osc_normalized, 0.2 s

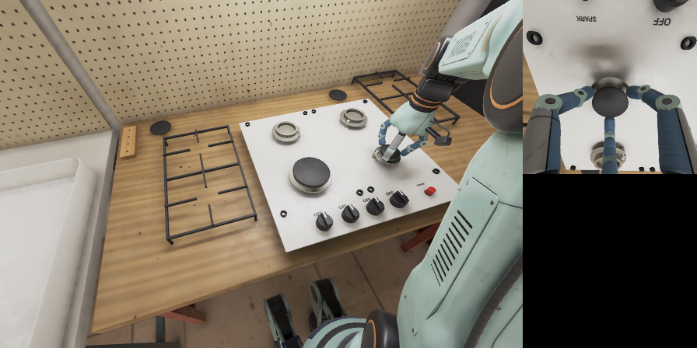R 363 -296 903, 0 0 -100, 48 88 -1, 55, tips 0 -35 147, 31 18 147, -32 18 147. Base. Head -17 53. Camera 65 188 1349, 58 -18 -79, -30 -96 0

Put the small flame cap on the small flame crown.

[0.009, 0.017, 0.050, 0.000, 0.000, -0.007, -0.38, 0.000, -0.133, 0.000, 0.113, 0.064, 0.000, -0.112, 0.064, 0.000, 0.000, 0.000, 0.000, 0.000, 0.000]
